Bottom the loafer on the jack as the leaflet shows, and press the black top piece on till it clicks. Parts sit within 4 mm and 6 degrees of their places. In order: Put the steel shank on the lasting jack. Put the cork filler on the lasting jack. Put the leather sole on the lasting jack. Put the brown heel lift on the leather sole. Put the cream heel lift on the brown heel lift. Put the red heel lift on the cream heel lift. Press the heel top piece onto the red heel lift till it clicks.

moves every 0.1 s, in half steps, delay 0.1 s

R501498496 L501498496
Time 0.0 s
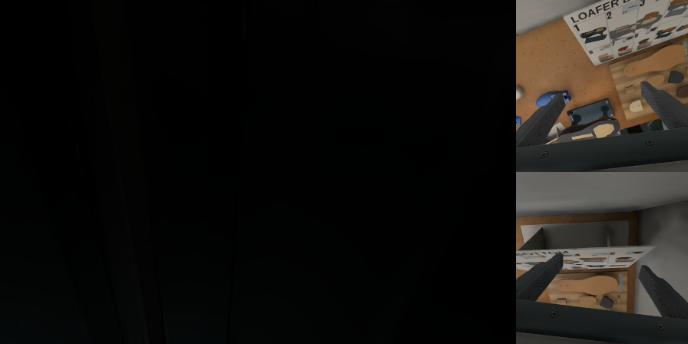C529 R607552431500600500584500446128e571514358 L529538425500600500584500446128e446466440

B499503502
B497509506
B494518511
B491528517
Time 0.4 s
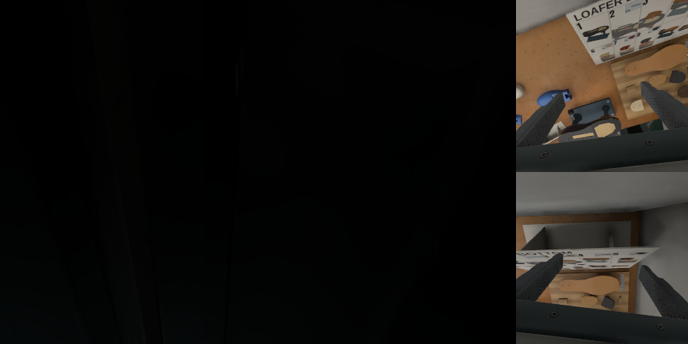C529 R604552432500600500585500447128e569514359 L526538426500600500585500447128e443466440

B489538523
B486546529
B483552533
B481557537
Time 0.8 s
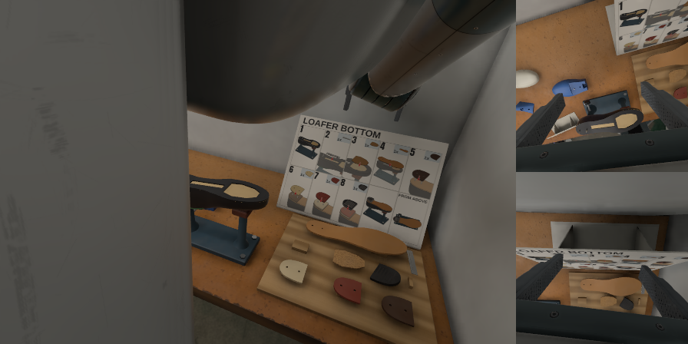C529 R576552444500600500588500453128e549514368 L499538433500600500588500453128e419466440

B480561539
B479564541
B478565542
B478565542
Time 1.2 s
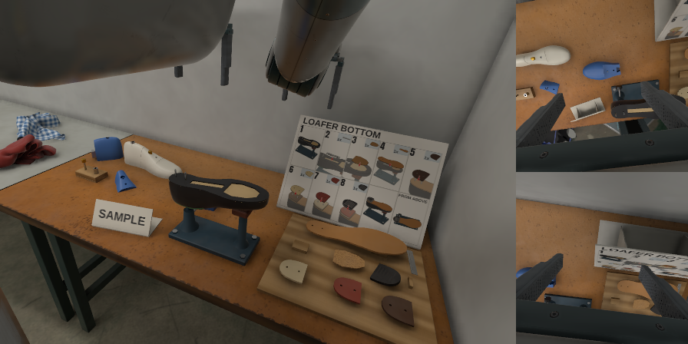C529 R531552459500600500593500464128e515514379 L456538438500600500593500464128e377466437

B478564541
B479561539
B481556536
B484551533
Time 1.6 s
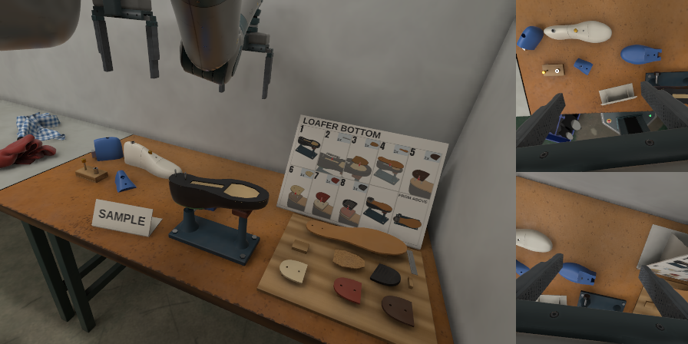C529 R483552468500600500597500475128e476514387 L411538439501600499597499475128e332466428

B486544529
B489536523
B491527517
B494519512
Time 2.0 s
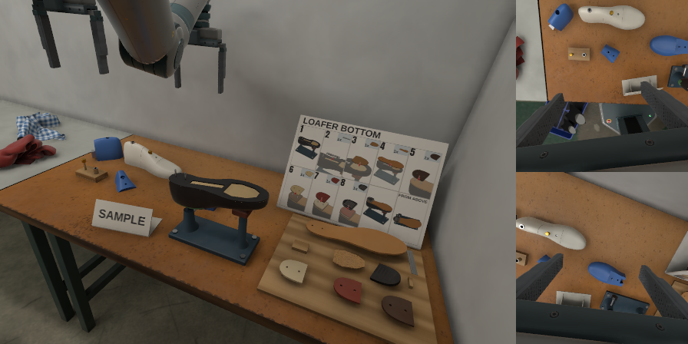C529 R451552471501600500598499482128e449514390 L382538437501600500598499482128e302466419

hold
hold
hold
hold
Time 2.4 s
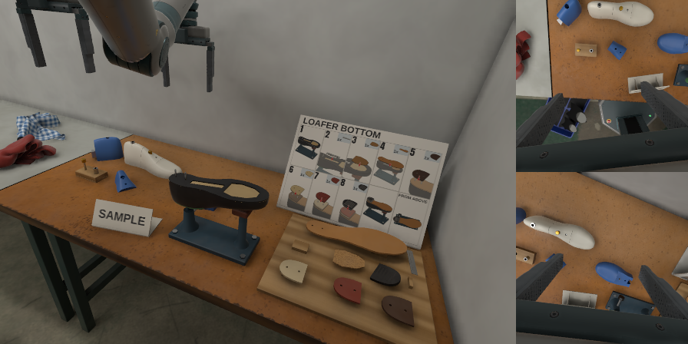C529 R446552471500600500599500484128e442514391 L376538436500600500599500484128e295466416

hold
hold
hold
R501498496
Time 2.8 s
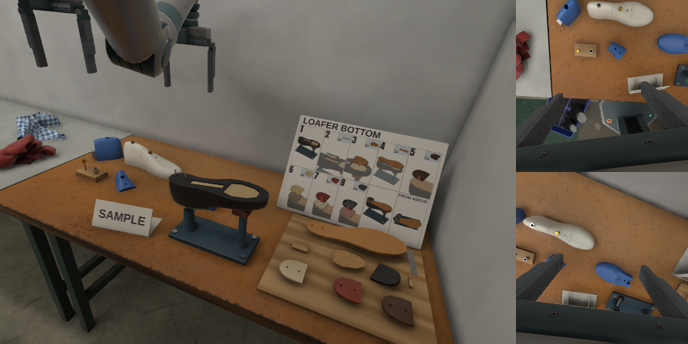C529 R446552471500600500599500484128e442514391 L376538436500600500599500484128e294466416

hold
hold
hold
hold
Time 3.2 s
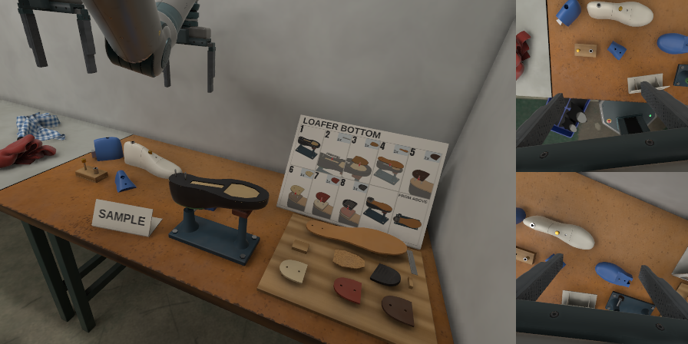C529 R446552471500600500599500484128e442514391 L377538436500600500599500484128e294466416

hold
hold
R507496498
R512494501502502499500
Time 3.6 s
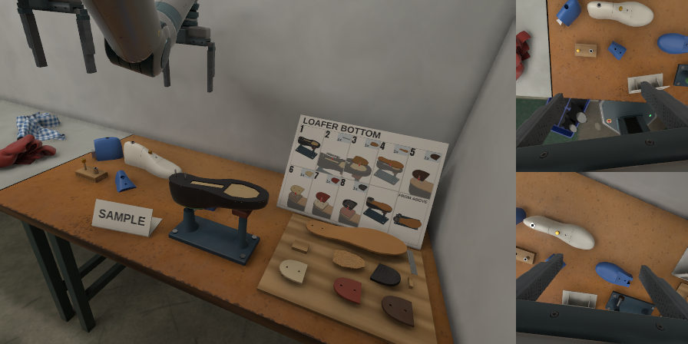C529 R446552471500600500599500484128e441514391 L376538436500600500599500484128e294466416

R519490507505502497500e521496506
R526486511507504496500e531498506
R533482515509506496500e543498510
R542476520512506495500e551498510
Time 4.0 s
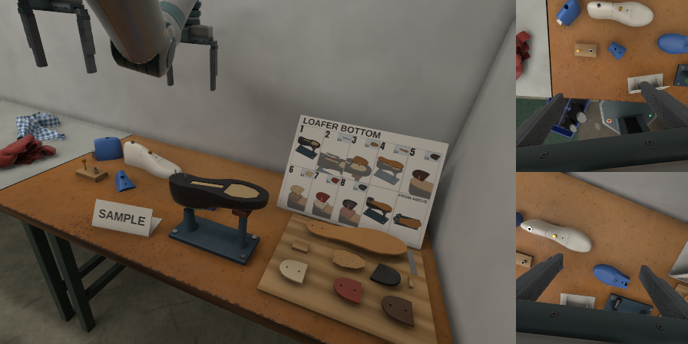C529 R448551473502600502598498482128e444514391 L377538436500600500599500484128e294466416

R548474521514506494500e562500509
R554472523514506494500e570498509
R557472520515506492500e579498507
R560474516515508492500e586496505
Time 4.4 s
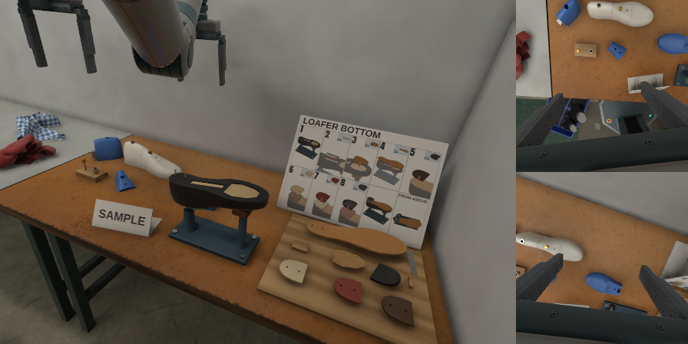C529 R456547476506599509598496479128e452515392 L377538436500600500599500484128e294466416

R561476512515506492500e595496501
R561484504513506491500e602494499
R561490496509504490500e607492496
R564502486506504491500e612490491
